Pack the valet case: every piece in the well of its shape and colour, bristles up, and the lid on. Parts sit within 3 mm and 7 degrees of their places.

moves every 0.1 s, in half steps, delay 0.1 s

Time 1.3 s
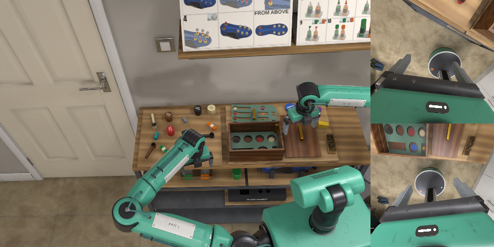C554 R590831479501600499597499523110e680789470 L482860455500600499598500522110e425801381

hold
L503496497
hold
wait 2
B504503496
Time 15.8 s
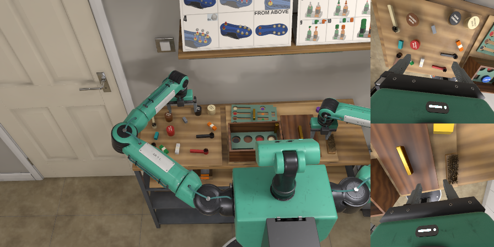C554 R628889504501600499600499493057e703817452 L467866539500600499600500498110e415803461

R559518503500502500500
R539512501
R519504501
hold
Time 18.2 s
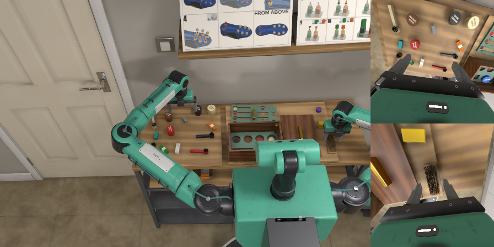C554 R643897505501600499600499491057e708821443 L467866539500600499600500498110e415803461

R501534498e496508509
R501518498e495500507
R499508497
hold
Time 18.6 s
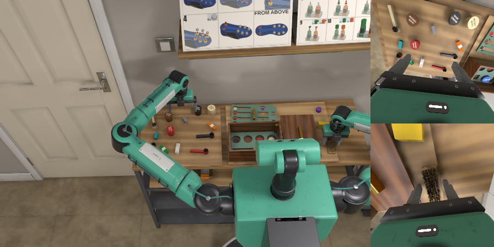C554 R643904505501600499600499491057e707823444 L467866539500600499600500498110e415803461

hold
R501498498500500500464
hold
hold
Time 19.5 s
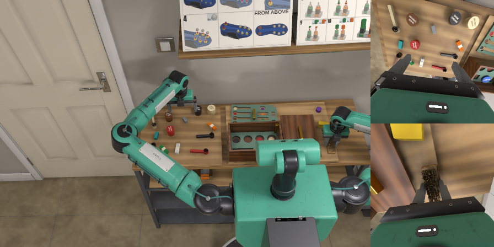C554 R643904505501600499600499491035e707823444 L467866539500600499600500498110e415803461

R484448498500508500500
R467454495500514500500
R443456496500522500500
R422458496500532500500e466480557
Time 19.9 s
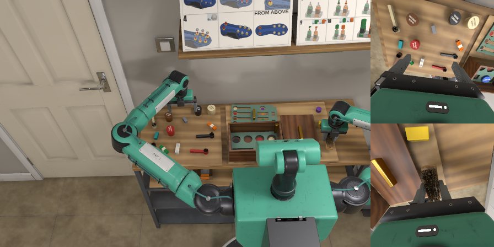C554 R637894505501600499599499483035e707821445 L467865539500600499600500498110e415803461

R409458495500536500500e457478567
R405458493500538500500e449478570
R405458493500540500500
R405456493499538502500
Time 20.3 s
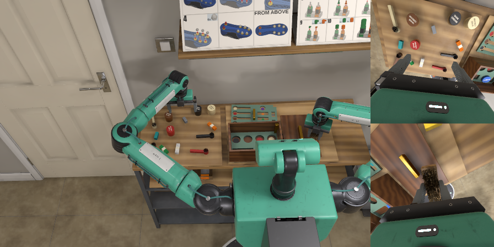C554 R617885504502600500590498456035e698816459 L467866539500600499600500498110e415803461

R405458493499538502500
R405462493500540500500
R405476495500540500500e427476563
R400488496502540501500e418478562
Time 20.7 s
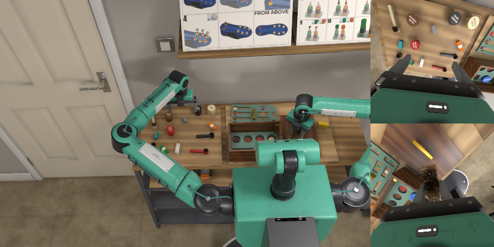C554 R596876504502600499572498431035e684811473 L467866539500600499600500498110e415803461

R399496493501542503500
R399498493499542502500
R399498493500542500500
R399498493502542501500
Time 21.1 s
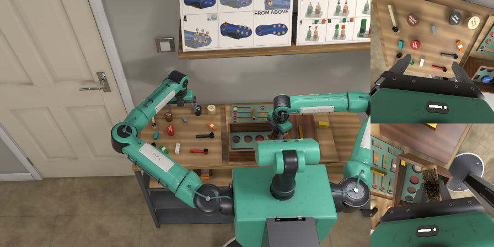C554 R572876503501600499547499412035e665808486 L467866539500600499600500498110e415803461

R399498493501544503500
R401500494499542502500e401492531
R406502496502540501500e408496525
R415504495502536501500e417502518
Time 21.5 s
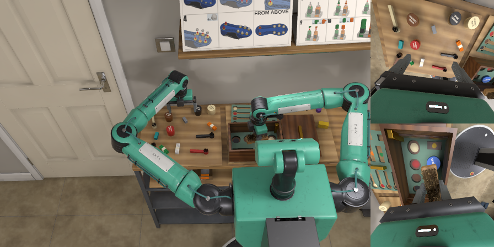C554 R550876502501600499516499401035e643806495 L467866539500600499600500498110e415803461

R437506496501526503500
R460504497502518501500
R484502496
hold
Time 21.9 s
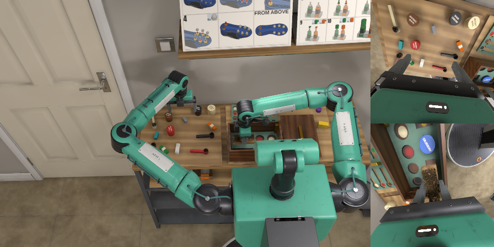C554 R537877501501600500497500400035e628806497 L467866539500600499600500498110e415803461

R503498499499500502500
hold
R501498498
hold
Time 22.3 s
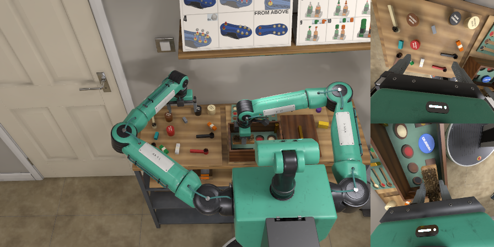C554 R537877501501600500497500400035e628807498 L467866539500600499600500498110e415803461

hold
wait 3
R505498498
hold
hold
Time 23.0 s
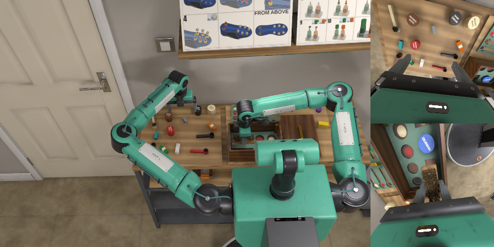C554 R537878501501600500497500400035e628807498 L467866539500600499600500498110e415803461

hold
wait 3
R507526499
R510556498
R508568497
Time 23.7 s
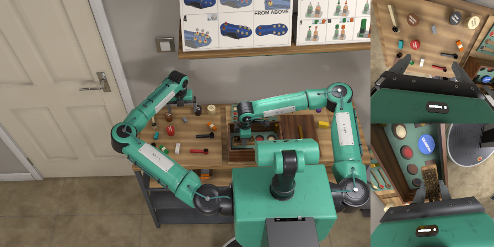C554 R538882501501600500497500400035e628808498 L467866539500600499600500498110e415803461

R503568499
R494558498500500506500
R490544498500500511500
R494530498501500507500
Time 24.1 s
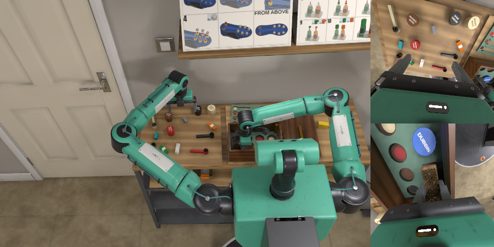C554 R537896501498600499497499400035e628817499 L467866539500600499600500498110e415803461

R501518498
R505508498
R510502498
R507500499501500498500
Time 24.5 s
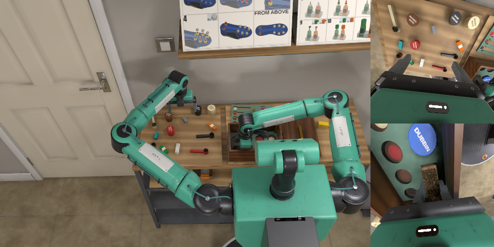C554 R537900501496600500497500400035e629820499 L467866539500600499600500498110e415803461

R503502499500500494500
R501504498500500494500
R501504498500500494500
hold
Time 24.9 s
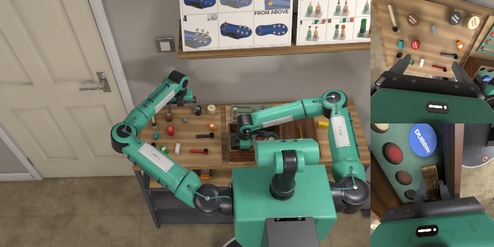C554 R537901501500600500497500400035e627820499 L467866539500600499600500498110e415803461

R501498498
hold
hold
R501504498
R501508498500500500510
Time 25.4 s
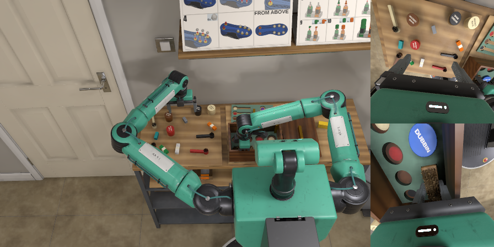C554 R537902501501600500497500400035e626820499 L467866539500600499600500498110e415803461

R503504499500500500506
R503500499
hold
hold
hold
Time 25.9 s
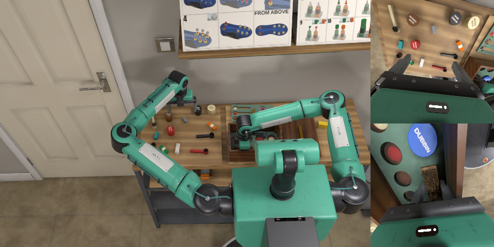C554 R537903501501600500497500400041e626821499 L467866539500600499600500498110e415803461

R502482496
R502464496
R502448496
R502436496
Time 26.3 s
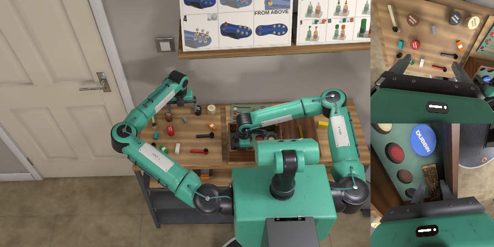C554 R537898501501600500497500400041e626819499 L467866539500600499600500498110e415803461

R501426498e506458496
R504424500e507454494
R518440503500494500500
R536462508500486500529
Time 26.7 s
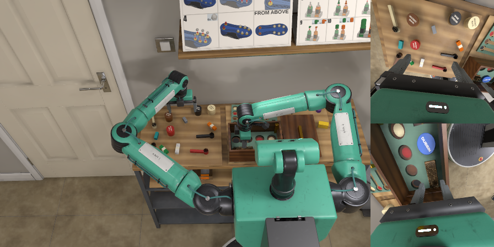C554 R538882501501600500498500400041e628810498 L467866539500600499600500498110e415803461

R560480516498478499500
R580494522500472500500
R593500527500468500500
R599500528500464500500
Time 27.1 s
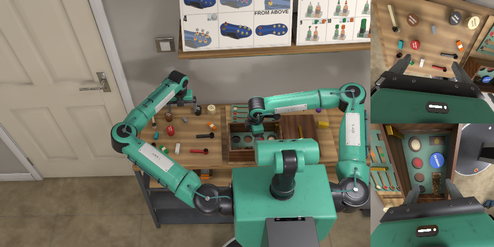C554 R552879506501600500516500401070e640808496 L467866539500600499600500498110e415803461

R599498528500464500500
R598498530500464500500
R598500530500464500500e575502464
R598500530501464498500
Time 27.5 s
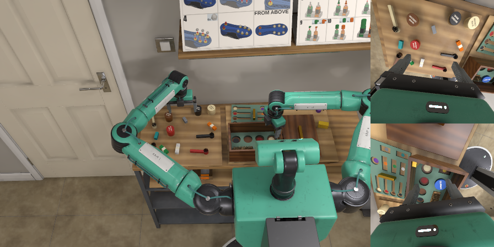C554 R574879513500600499543499410070e660810489 L467866539500600499600500498110e415803461

R600498530501464498500
R600502530500464500500
R600512530500464500500
R597522527500464500500
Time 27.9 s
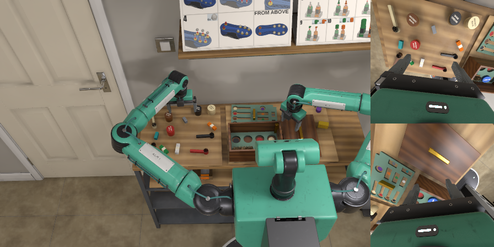C554 R596880520500600499566499425070e676811480 L467866539500600499600500498110e415803461

R594530528501466498500e545518464
R594532528501466498500e540514465
R594532528500464500500e539516464
R594534528500466500500
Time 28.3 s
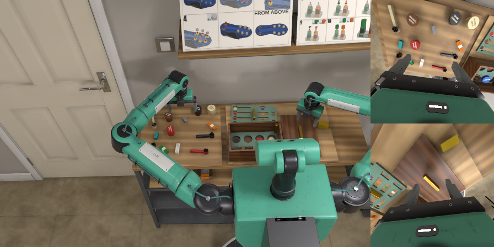C554 R617887526501600499584499446070e688815471 L467866539500600499600500498110e415803461

R590532528503468499500
R583528525503470499500
R562520517500476500500
R539512510500486500500
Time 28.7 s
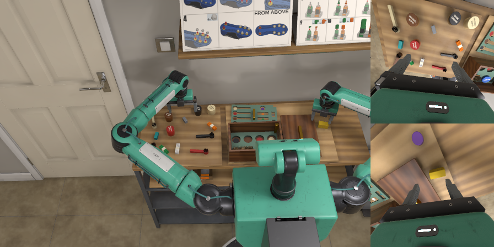C554 R637894532501600499595499467070e695820464 L467866539500600499600500498110e415803461

R519506506501492498500
R506500500501498498500
hold
R499498497
hold
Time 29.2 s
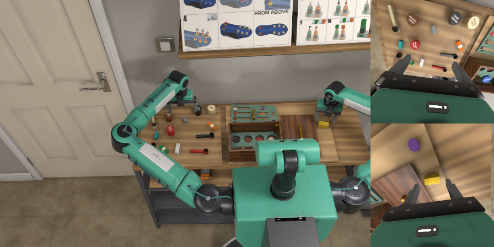C554 R640895533501600499596499472070e696821462 L467866539500600499600500498110e415803461

hold
R498498499
R496498498
hold
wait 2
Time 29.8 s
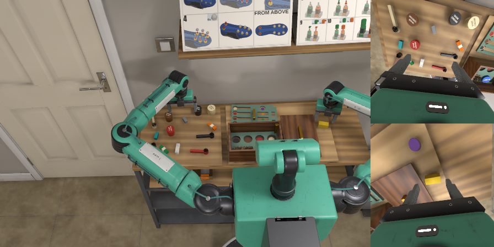C554 R640895533501600499596499472070e696821462 L467866539500600499600500498110e415803461

R502524496
R503548497
R503542499
R501522498e494506508
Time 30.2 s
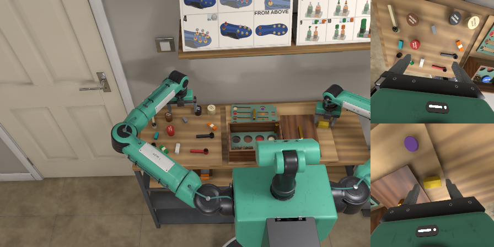C554 R640902533501600499596499472070e696823463 L467866539500600499600500498110e415803461

R499508497e496498505
hold
hold
R501498498500500500467
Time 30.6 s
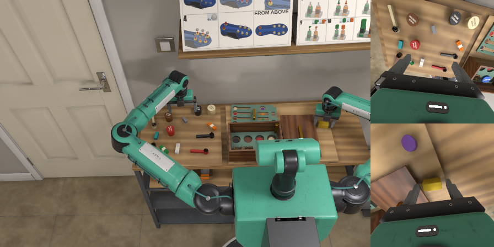C554 R640904533501600499596499472070e695823463 L467866539500600499600500498110e415803461

hold
hold
hold
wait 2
R499476497
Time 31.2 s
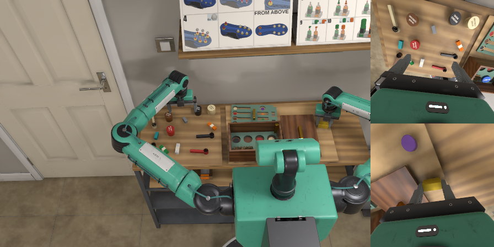C554 R640904533501600499596499472047e695823463 L467866539500600499600500498110e415803461

R495454496500502500500
R484450491500508500500
R468456483500518500500
R447460472499530497500
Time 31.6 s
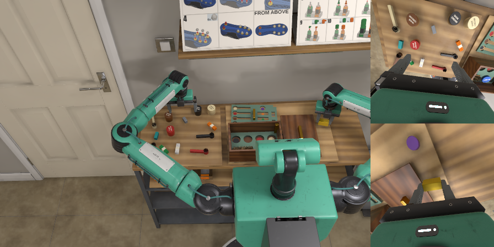C554 R639897533501600499595499469047e696821463 L467866539500600499600500498110e415802461

R428464460499542497500
R417462455499548497500e473476528
R416462452496550498500
R413462453496552498500
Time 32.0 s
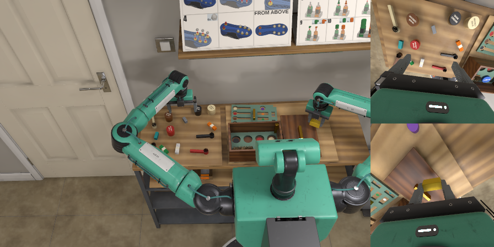C554 R624888525503600499582497443047e692816466 L467866539500600499600500498110e415803461

R413464453498552499500
R414462452498552499500
R414464452496552498500
R412466451496552500500e447474539
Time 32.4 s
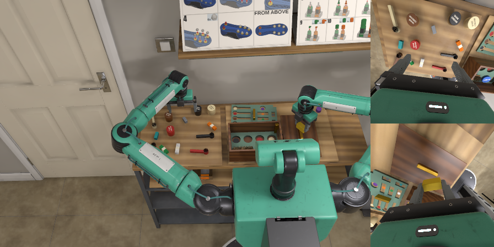C554 R604880515504600496553495415047e684812474 L467866539500600499600500498110e415803461

R411472453497552501500
R415486454497550501500
R422500457496546500500
R443508466497536501500
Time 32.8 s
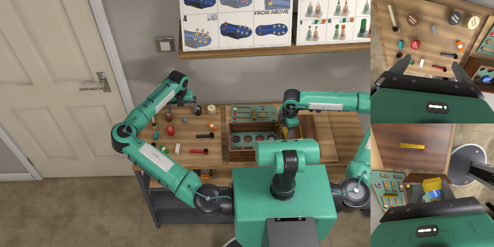C554 R585875505502600493516493402047e672807482 L467866539500600499600500498110e415803461

R463510478499524502500
R485506489500512500500
R498500495
hold
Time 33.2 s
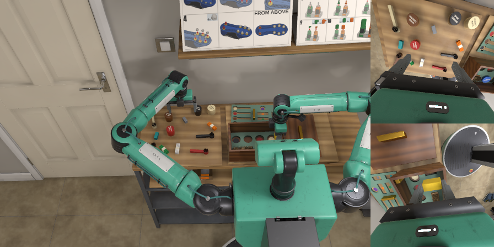C554 R575877500501600492497492400047e665807486 L467866539500600499600500498110e415803461

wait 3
R503498499
R504498500
hold
hold
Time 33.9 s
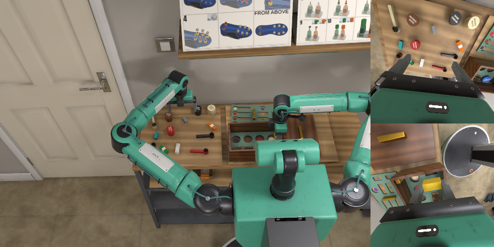C554 R576876500501600492496492400047e665807486 L467866539500600499600500498110e415803461

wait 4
R499528497499500502500
R499556497
R500570500e492534510
R501568498501500498500
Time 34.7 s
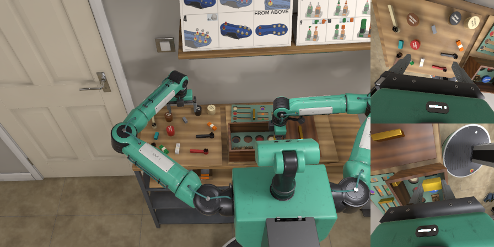C554 R575883500500600491497491400047e665811487 L467866539500600499600500498110e415803461

R503558497500500489500
R504544495499500480500
R503528497502500486500
R502516496
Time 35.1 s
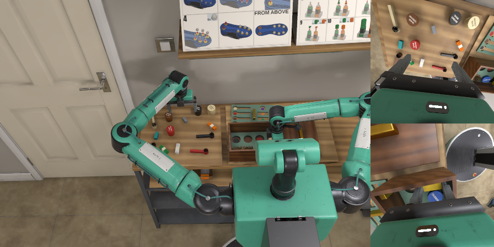C554 R576896500508599491496491400047e659816490 L467866539500600499600500498110e415803461

R499506497500500500500
R496502498499500502500
R498502499500500506500
R501504498502500512500
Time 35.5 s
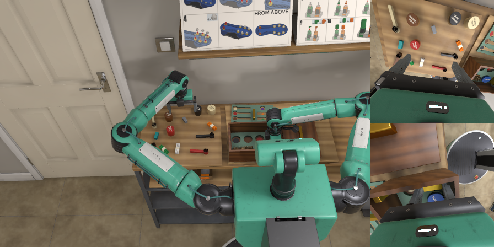C554 R575899500510599491495492400047e657817491 L467866539500600499600500498110e415803461

R505508498503500514500
R505506498501500513500
R503502499499500508500
hold
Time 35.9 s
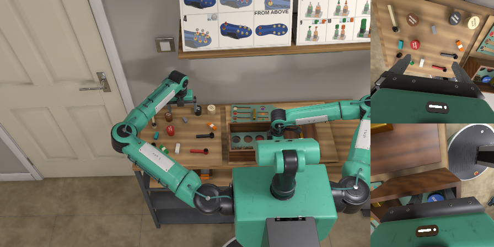C554 R576900500501600492496492400047e663820489 L467866539500600499600500498110e415803461

hold
hold
R502502496
R503506497500500500510
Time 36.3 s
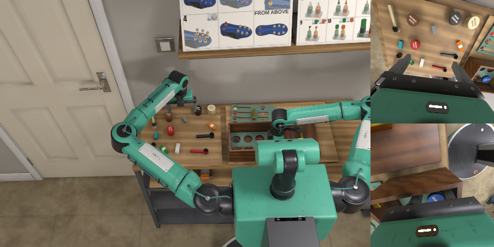C554 R575900500500600491497491400047e663820489 L467866539500600499600500498110e415803461

R503504499500500500506
hold
hold
hold
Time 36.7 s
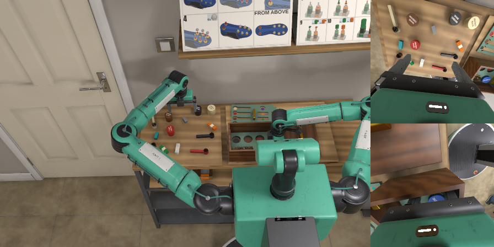C554 R576901500500600491497491400053e663821489 L467866539500600499600500498110e415803461

hold
R501484498 L488516497500500500460
R501466498 L471538497500500500460
R502452496 L452560495500500500460
